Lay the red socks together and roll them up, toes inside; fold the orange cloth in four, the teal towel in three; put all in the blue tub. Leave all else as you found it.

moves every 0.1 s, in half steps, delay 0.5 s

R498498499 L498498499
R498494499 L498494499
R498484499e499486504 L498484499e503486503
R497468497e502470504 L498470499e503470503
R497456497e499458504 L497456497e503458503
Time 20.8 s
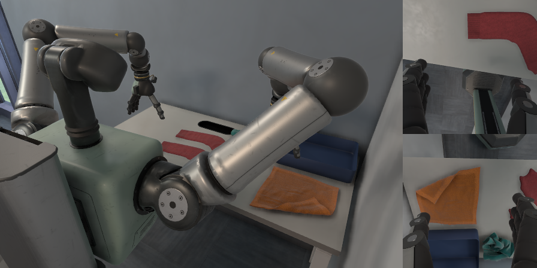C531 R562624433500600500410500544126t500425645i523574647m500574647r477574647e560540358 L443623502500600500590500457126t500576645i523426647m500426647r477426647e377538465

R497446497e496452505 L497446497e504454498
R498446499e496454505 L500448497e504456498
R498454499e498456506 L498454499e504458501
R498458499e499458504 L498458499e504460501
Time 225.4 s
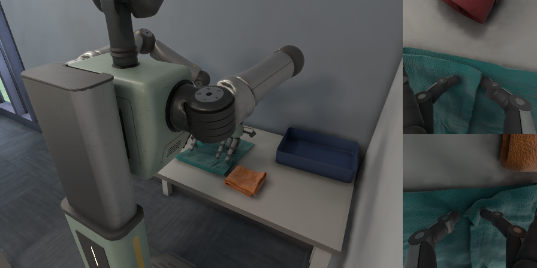C531 R535673499494599490449488415033t500474645i523603629m500524646r477601630e568556451 L497672522494599490551512585033t500526645i523400631m500475646r477398630e441555528

R442472419e505476484 L442472419
R441476418e506484487 L439476417
R442480419e501488493 L441478421
R444480423e497486497 L446478424i500497498
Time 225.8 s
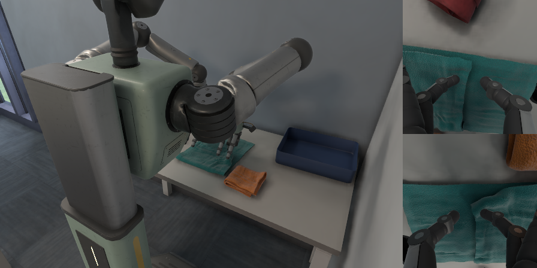C531 R533661496500600500449500414032t500474645i523603629m500524646r477602629e571547445 L496660520500600500551500586032t500526645i523401632m500476646r477397629e434546529

R455484438 L455482438
R468488453 L467486455i500496496
R483494476 L483494476
L494498492i500498498
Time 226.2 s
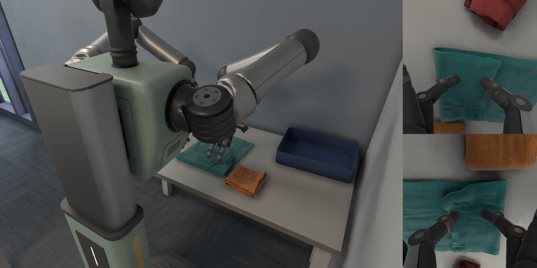C531 R521655478500600501449501414032t500474645i523603629m500524646r477602629e572543442 L484655502501600500551499586032t500526645i523402633m500476646r477397629e428541529

R498500499
hold
hold
hold
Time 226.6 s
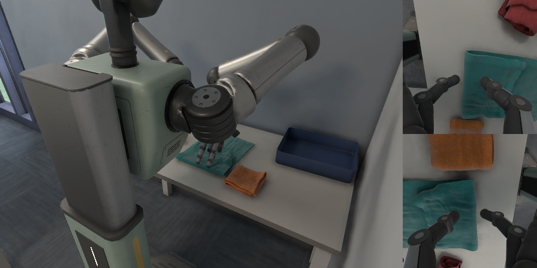C531 R514653468500600500449500414032t500474645i523603629m500524646r477602629e571541442 L477652492500600500551500586032t500526645i523399630m500476646r477397629e427539528

R497498500
hold
R497498500
hold
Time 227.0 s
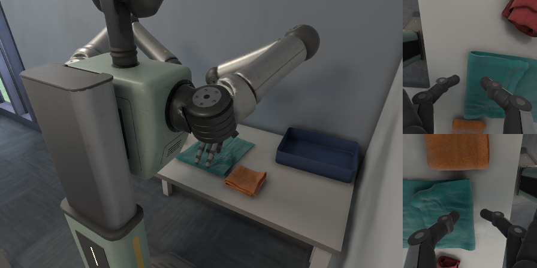C531 R514653468500600500449500414032t500474645i523603629m500524646r477602629e571541442 L477652492500600500551500586032t500526645i523397629m500476646r477397629e427539528

hold
hold
R503516500501502498500t500496500m500504500 L502516501501502498500t500504500m500496500
R509536502503506497500 L505536504504506498500
R515552504505508497500t500496500 L509552505504508498500t500504500m500496500
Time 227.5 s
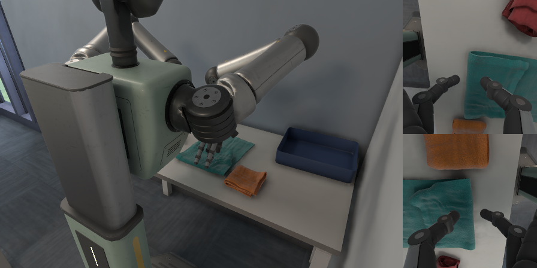C531 R514653468500600500449500414032t500474645i523603629m500524646r477602629e571541443 L477652492500600500551500586032t500526645i523397629m500476646r477397629e427539528

R516558503505508497500 L509560505505508497500
R512554502504506498500e501538511 L506554502505506497500
R506540499504504498500 L502538501e513526503
R501532498 L500532500501502498500e512520502
R500532500 L498532499
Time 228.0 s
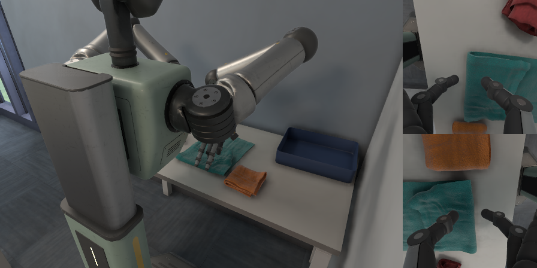C531 R515660469501600502446502416039t500471645i523603629m500528646r477602629e571546445 L478659493501600502554498584038t500529645i523397629m500473646r477397629e430544529

R500530500 L498530499
R500526497 L500526500
R498514499 L501514498
hold
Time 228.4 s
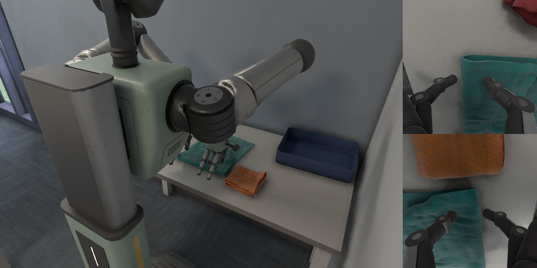C531 R517669469503600504443505418040t500470645i523603629m500528646r477602629e571553447 L479668494502600504556495582040t500530645i523397629m500472646r477397629e435551530

hold
R500500500t500502500m500499500 Lt500498500m500501500
R500500500499500502500t500505500m500495500 L500500500t500495500m500505500
R502500501 L502500501
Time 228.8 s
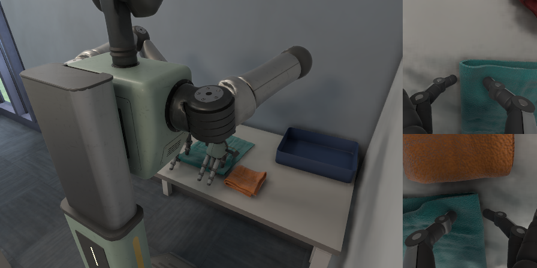C531 R518675470503600504443505418040t500470645i523603629m500528646r477602629e571557448 L479674494503600504557495582040t500530645i523397629m500472646r477397629e436555530

Rt500505500m500495500 L500500503499500502500t500495500m500505500
R500502500t500505500m500495500 L500500503t500495500m500505500
R502502501497500500500t500505500m500495500 L502500501497500500500t500495500m500505500
R502502501496500502500t500505500m500495500 L503500503t500495500m500505500
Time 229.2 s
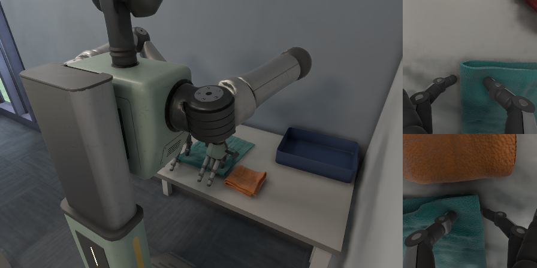C531 R518675470503600504443505418038t500471645i523603629m500527646r477602629e571557448 L479674494503600504557495582038t500529645i523397629m500473646r477397629e436555530

R502502501t500505500m500495500 L502502504499500502500t500495500m500505500
R502502501t500505500m500495500 L500502503t500495500m500505500
R502502501497500503500m500495500 L500502503499500502500t500495500m500505500
R500502500t500504500m500495500 Lt500495500m500505500
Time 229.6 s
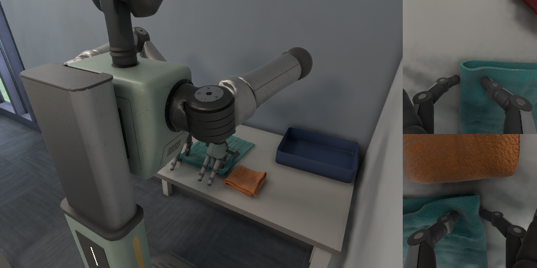C531 R518675470503600504443505418029t500475645i523603629m500522646r477602629e571557448 L479674495502600504557496582029t500525645i523397629m500478646r477397629e436555530

R500504500t500504500m500495500 L499502502499500502500t500495500m500505500
Rt500504500m500495500 L500502500t500495500m500506500
R498504499t500504500m500495500 L500502500499500502500t500495500m500506500
Rt500499501m500494500 Lt500495500m500506500
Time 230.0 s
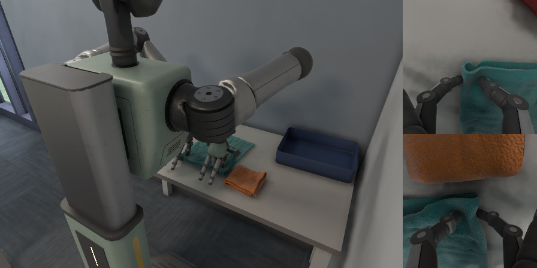C531 R519675471502600503443504418019t500479645i523603629m500516647r477602629e572557447 L480674496502600503557496582020t500520645i523397629m500483647r477397629e435555530

Rt500498500m500494499 Lt500499500m500507500
Rm500493499 Lm500507499
R500504497m500493499 Lm500508499
L497504500t500495499m500507497
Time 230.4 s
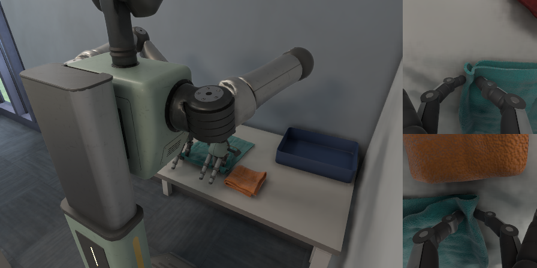C531 R519675472502600503443503418012t500482645i523603629m500512647r477602629e572557447 L481674496502600503557497582011t500517645i523397629m500487647r477397629e435555530

Rm500493499 Lt500489496i500504504m500516492r500504504
R502500501t500503500m500493497 L499502502t500483493i500506505m500523487r500506505
R506484508497500500500t500509497i500497502m500484492r500495504 L502486507499500502500t500482492i500506505m500524486r500506505
R511464515t500515494i500494505m500477486r500494505 L510464516i500506505r500506505
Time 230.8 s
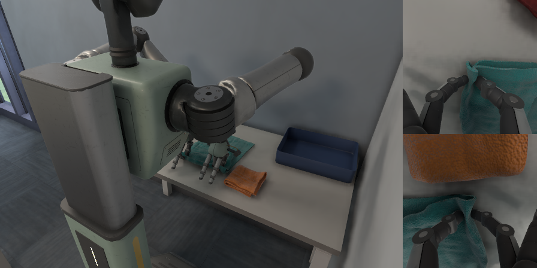C531 R519675472501600503443503418008t500481644i523603629m500507647r477602629e572557447 L481674496501600502557497582007t500517646i523397629m500492648r477397629e435555530

R518440525499502502500t500516494i500494505m500476485r500494505 L518438528496500502500i500506505r500506505
R523424535497500503500i500494505r500494505e505444475 L525422536i500507505r500507505e481444492
R531422544i500494505r500494505 L533422545i500506504r500506504
R538428552i500493505r500493505 L539430553i500504503
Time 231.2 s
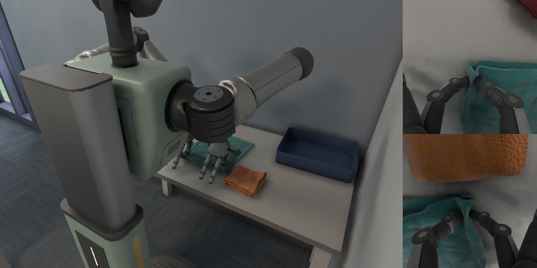C531 R520673473501600501443502418005t500482644i523601631m500504647r477600631e572556447 L481672497501600502557498582002t500514645i523403634m500495646r477403634e435554530

R544442560i500493505r500493504 L545442562i500505503r500505503
R549456566i500496503r500496503 L549454569r500505503
R551474573i500496502r500495503 L554476576i500502501r500505503
R553496574i500499501r500495503e481502526 L556498577i500502501r500504502e544508487
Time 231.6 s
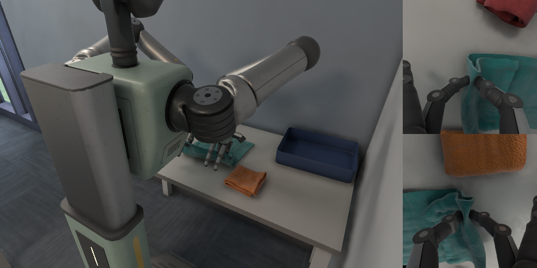C531 R525660480500600500443500418004t500483644i523595636m500504647r477594636e573546442 L486658505500600500557500582002t500514645i523410639m500495646r477410639e431543529

R553520572500502500500r500498501 L553522574i500502501
R551536570i500498501r500498501 L553536572i500503501r500502501
R546550564i500499500r500498501 L548552565i500503501r500503501
R541556557 L544558560i500503501
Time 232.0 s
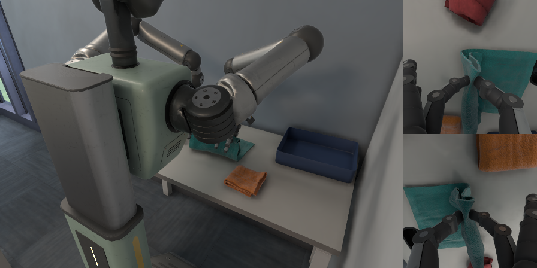C531 R537650497500600500443500418004t500483644i523587641m500504647r477587641e572541441 L498649522500600500557500582002t500514645i523414642m500495646r477415642e432539527

R533556545i500498501r500498501e482560534 L532558547i500504502r500503501e545572493
R523552532i500495502r500498501e487560525 L522554533i500504502r500503501e536568494
R515544520i500495503 L513546521e526558493
R510534513m500477486 L510536513t500484493m500523487e518550494
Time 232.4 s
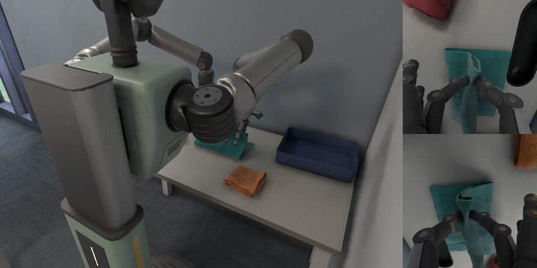C531 R546657511500600499442499418004t500483644i523586642m500504647r477584643e568547449 L508656536500600499557500582002t500514645i523417643m500495646r477418643e443546525

R507522511t500509497i500504498m500487492r500505497 L507522511t500490495i500494497m500513492r500494497
R508506509t500499500i500512492m500506498r500512493 L506506508500500500500t500503499i500486492m500495498r500486492
R506498508t500492501i500517489m500519500r500519487 L506498508t500511500i500483490m500482500r500481489
R506498508t500490501m500520500r500516488 L505500509t500513501i500484490m500480501r500485491
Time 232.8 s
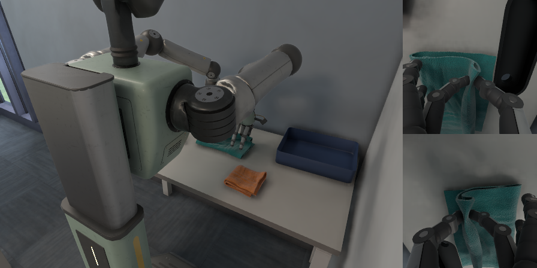C531 R552670519500600500442500418004t500483644i523582643m500504647r477582644e564558454 L514669545500600500557500582002t500514645i523422645m500495646r477422645e451559524

R508498512t500490501i500511492m500518501 L507500514t500511501i500487490r500489492
R510494516t500495500m500508500 L510496516t500506500m500493500r500493494
R513482519504500498500t500498500m500502500e495506506 L515480520504500498500t500502500m500498500
R515462520507500495500i500502498e504496498 L512462520508500496500
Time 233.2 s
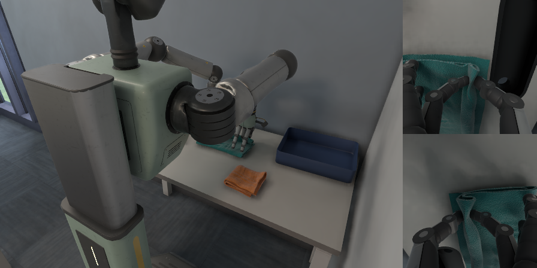C531 R554672521500600500442500418011t500481644i523592638m500510646r477593637e563561456 L516671547500600500557500582009t500517644i523410639m500489645r477410639e453563522

R503440500511500493500m500499500e518468481 L492440506511500493500
R486428476512500492500r500502498 L462428490512500492500t500502500i500497497m500498500r500496496
R471436456 L431436480t500505500m500495500
R461460440500500500500 L412458472t500509500m500492500
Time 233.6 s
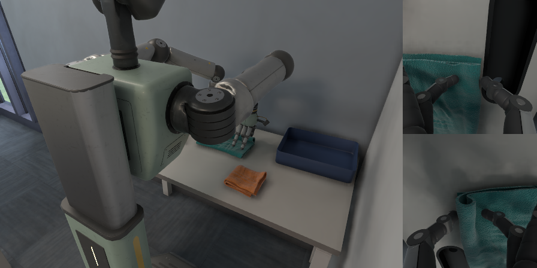C531 R557669526501600502442502418035t500473645i523601631m500526646r477601631e561562457 L519668552501600501557498582034t500527645i523400632m500475646r477401632e456564521

R460474436496500502500r500503497 L403474473496500502500t500511500i500496497m500490500
R463478438496500502500 L403478473495500503500t500512500m500489500
R461478437496500502500 L403476470495500503500t500513500i500498498m500488500
R461476434496500502500 L403474470t500513500m500488500
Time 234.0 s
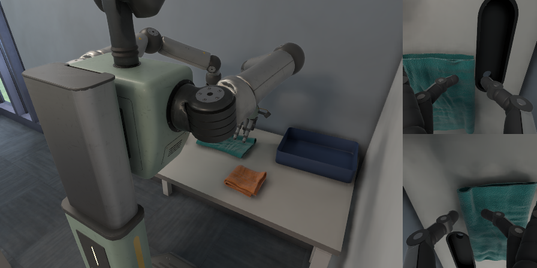C531 R554656520505600508443509419035t500473645i523601631m500525646r477600631e568553450 L509656549505600508557491582040t500529645i523400631m500472647r477400632e443552526

R459474433495500503500 L400474470497500503500t500513500m500488500
R459474433e512482476 L400476470496500505500t500513500m500488500
R460476436496500502500e509482479 L405476471495500503500t500513500m500488500
R460476436495500503500e508484481 L405476471495500503500t500513500m500488500
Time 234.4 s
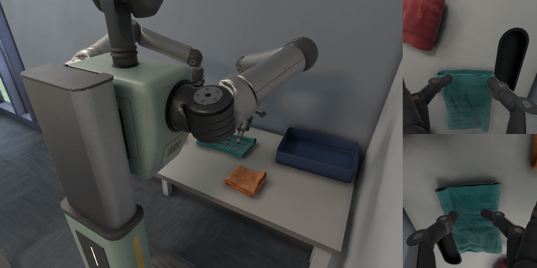C531 R546652506504600506443507418035t500473645i523601631m500525646r477600631e574548443 L489651543504600505557494582065t500542645i523397629m500459647r477400632e423545531

R461476437e509488479 L405476471t500511500m500488500
R463478438496500502500e507488482 L408476471497500503500t500513500m500488500
R471482450496500502500e502488488 L428482477497500503500t500513499m500489499
R479488462e502492491 L447486483497500503500t500508500m500491499
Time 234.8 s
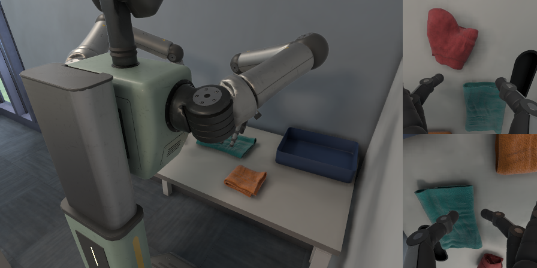C531 R537646492502600503442504418035t500473645i523601631m500525646r477600631e577544437 L468646536502600503557497582094t500557645i523397629m500445647r477400632e402542532

R490494481 L474492491t500505500m500495500
L493496496499500502500t500504500
hold
hold
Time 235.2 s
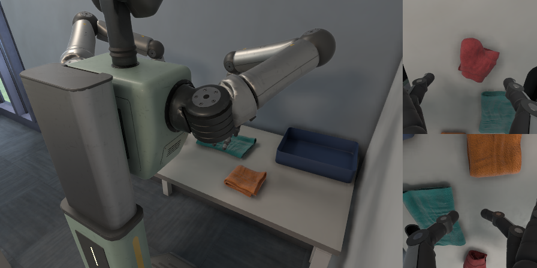C531 R530642481501600501442501418035t500473645i523601631m500525646r477600631e578541432 L452642531501600501557498582120t500569645i523397629m500431647r477400632e384540528

R500498497 B500501500
B502510500
B505524501
B508538501
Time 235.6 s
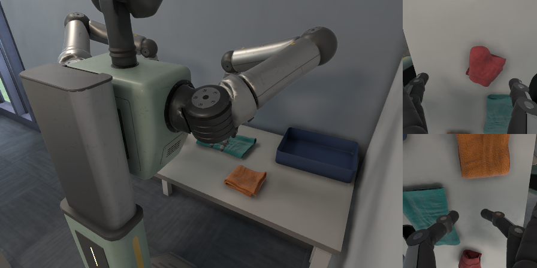C531 R529642479500600500442500418035t500473645i523601631m500525646r477600631e579541432 L448641530500600500557500582126t500576645i523397629m500426647r477400632e380541527

B509543501
B509540501
B506525500
hold
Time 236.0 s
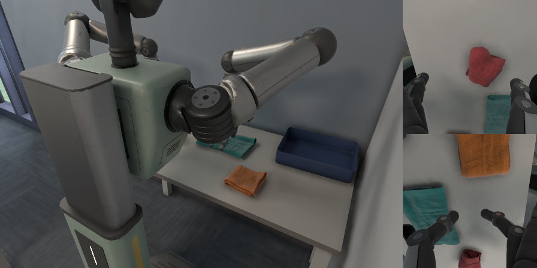C531 R527642481500600501442500418035t500473645i523601631m500525646r477600631e575541435 L446640532499600501557500582126t500576645i523397629m500426647r477400632e377540530

hold
L509494489
hold
hold
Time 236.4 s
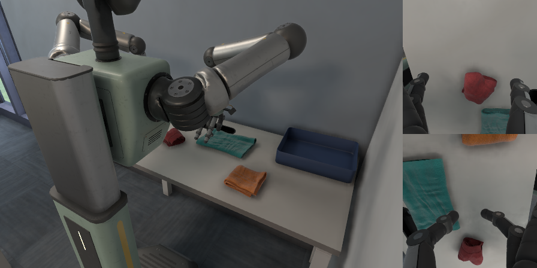C531 R512642495501600500443500418035t500473645i523601631m500525646r477600631e563541447 L431642546501600499557500582126t500576645i523397629m500426647r477400632e365541541

hold
hold
hold
hold
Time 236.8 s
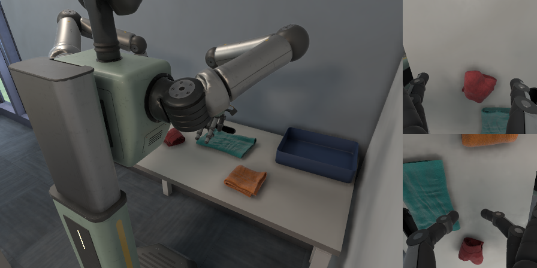C531 R515642492500600500442500418035t500473645i523601631m500525646r477600631e564541446 L434640544500600500557500582126t500576645i523397629m500426647r477400632e365540541

hold
Rt500499501m500501501r500502498
Rt500489504i500496503m500511503r500497502
Rt500472505i500487509m500528504r500487509
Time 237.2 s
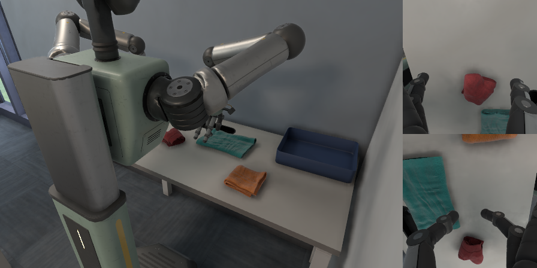C531 R514642493500600500443500418035t500473645i523601631m500525646r477600631e563541446 L433641544500600500557500582126t500576645i523397629m500426647r477400632e365541541

Rt500460501i500479513m500536501r500480512
Rt500462497i500484509m500534498r500484509
Rt500475496i500492504m500522497
Rt500485496m500514497
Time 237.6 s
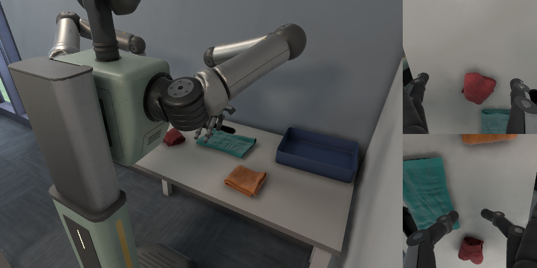C531 R514642493500600500442500418045t500468647i523597634m500531649r477597634e563541446 L433641544500600500557500582126t500576645i523397629m500426647r477400632e365541541

Rt500492497
Ri500504497r500504497
R499500502500504500500t500501499i500498498m500499499r500498498
R498506512500514500500t500505500i500495498m500494500r500495498
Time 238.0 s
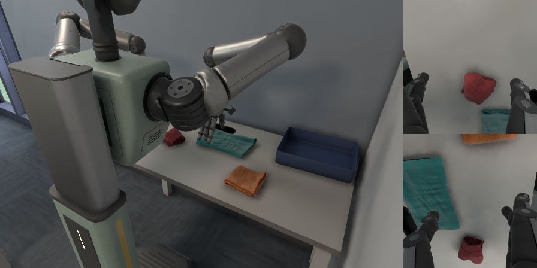C531 R514642493500600500442500418121t500430647i523574648m500569648r477574648e563541446 L433641544500600500557500582126t500576645i523397629m500426647r477400632e365541541

R497514526500526500500t500509500i500491498m500491500r500491498
R495520540500538497500t500510500i500493498m500490500r500493498
R495524550500548497500t500510500i500493499m500490500r500493499
R494526555500554497500t500508499i500492499m500490499r500492499
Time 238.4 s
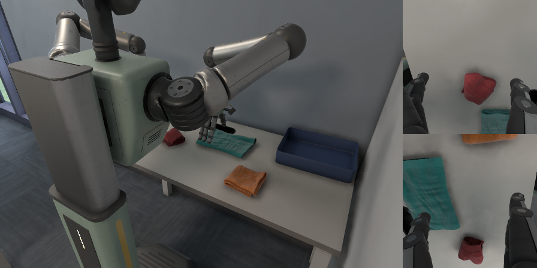C531 R514642494500600500441500419126t500426645i523573649m500573647r477573649e563541446 L433641544500600500557500582126t500576645i523397629m500426647r477400632e365541541

R494530555501556498500t500506499i500490499m500490499r500490499
R494528555501556498500t500506500i500489500m500490500r500489500
R494528555501556498500t500507500i500489500m500490500r500489500e462518546
R494528555500556497500t500508500i500495500m500495500r500495500e454502547
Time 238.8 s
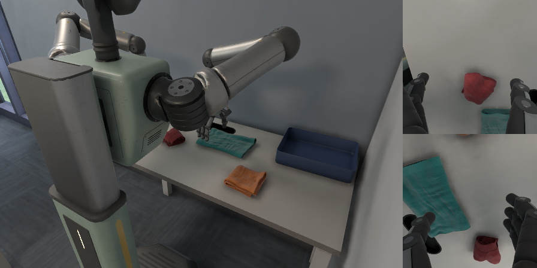C531 R513646502502600499422501437107t500436646i523562647m500561647r477562647e560545454 L433641544500600500557500582126t500576645i523397629m500426647r477400632e365541541

R494528555501556496500t500508500i500495500m500496500r500495500e455512546
R494528557503556497500t500508500m500498500
R496530556503556497500t500501500i500497500m500497500r500497500
R497528554503556497500t500498500i500499500m500499500r500499500
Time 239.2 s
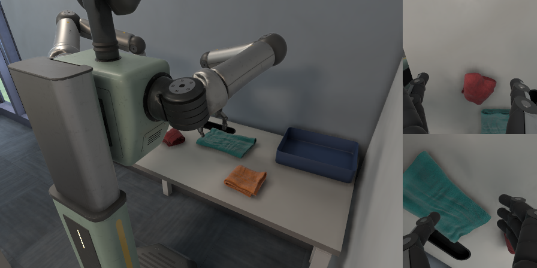C531 R511653516503600498402502480085t500444645i523548647m500547647r477548647e553550464 L433641544500600500557500582126t500576645i523397629m500426647r477400632e365541541

R495528547503550497500t500501500i500499500r500499500
R495528540503540497500t500501500
R497528529501528498500t500508500i500496500m500496500r500496500
R499526514501516498500t500501500i500499500m500499500r500499500
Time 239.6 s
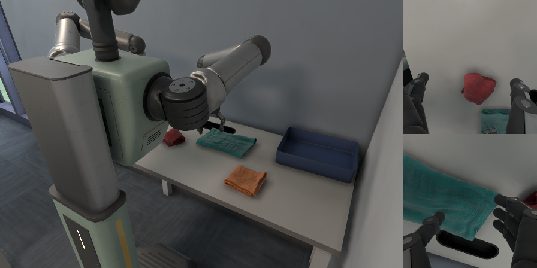C531 R510659527504600497402505517076t500451645i523545647m500545647r477545647e544555473 L433641544500600500557500582126t500576645i523397629m500426647r477400632e365541541

R501528506503508500500t500501500
R500528500503504500500t500501500m500502500
R501528498i500501500r500501500
R500528497500500500500m500501500r500501500
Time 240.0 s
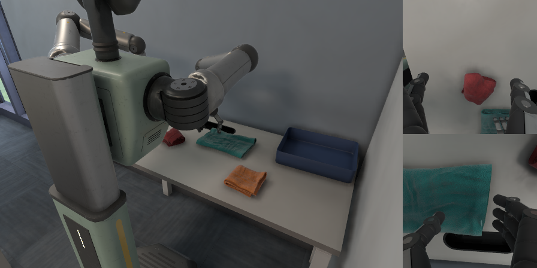C531 R509666537505600496412506546075t500451645i523544647m500544647r477544647e536563479 L433641544500600500557500582126t500576645i523397629m500426647r477400632e365541541

R501520498
R501510498
hold
Rt500500499
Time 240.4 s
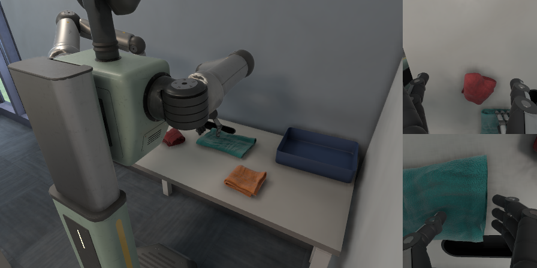C531 R509672538506600497414506550073t500453645i523543647m500544647r477543647e534568480 L433641544500600500557500582126t500576645i523397629m500426647r477400632e365540541

hold
Rt500502500i500497500m500497500r500497500
R501500496t500505500i500495500m500495500r500495500
Rt500506500
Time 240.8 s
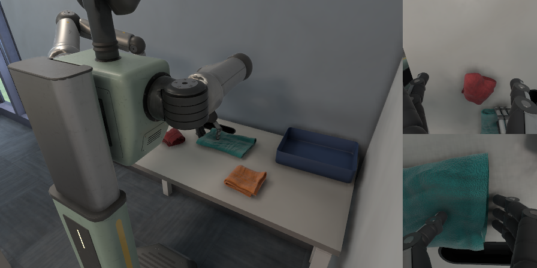C531 R509675538506600497414507550073t500454645i523544647m500544647r477544647e534569480 L433641544500600500557500582126t500576645i523397629m500426647r477400632e365541541

R503500497i500495500m500495500r500495500
R503500497t500505500i500495500m500495500r500495500
R504500495t500505500i500495500m500495500r500495500
R504500495t500505500i500495500m500495500r500495500
R504500495502500504500t500505500i500495500m500495500r500495500
R504500495t500505500i500495500m500495500r500495500
